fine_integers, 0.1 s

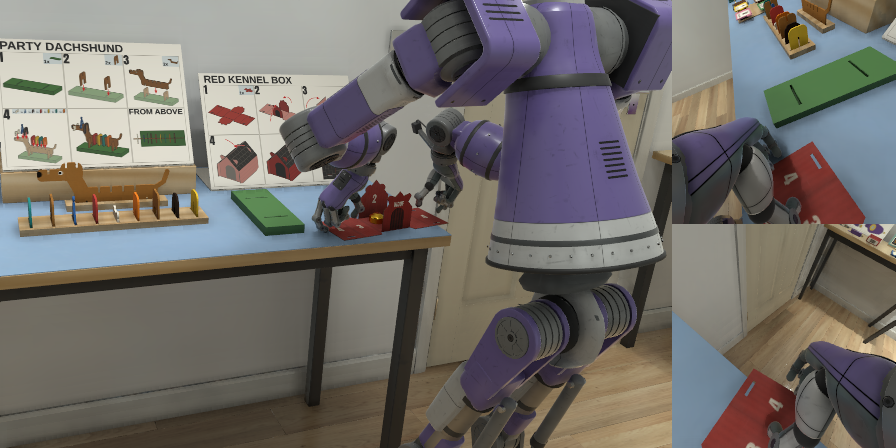R 463 -177 24, 16 35 -92, 8 -94 -34, 39, tips 15 9 116, 15 84 116, 6 43 74, -10 40 66. L 457 81 18, 17 -34 -92, -4 -94 34, 40, tips 15 -9 115, 15 -84 116, 6 -44 74, -10 -41 66. Base. Camera -802 951 578, 78 -53 -34, -53 -84 9
46301,-17689,2404,-27797,-744,-2422,3944,1478,923,11557,1473,8402,11646,601,4332,7436,-980,4013,6617,45697,8108,1830,27832,-127,2514,3971,1536,-934,11526,1484,-8416,11630,646,-4394,7440,-1027,-4055,6594,0,0,0

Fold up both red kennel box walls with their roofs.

46319,-17635,2055,-27797,-743,-2422,3983,1477,879,11573,1476,8398,11650,602,4332,7469,-956,4014,6636,45696,8133,1829,27832,-126,2505,3987,1527,-878,11562,1486,-8435,11632,647,-4394,7450,-1027,-4018,6533,0,6,3
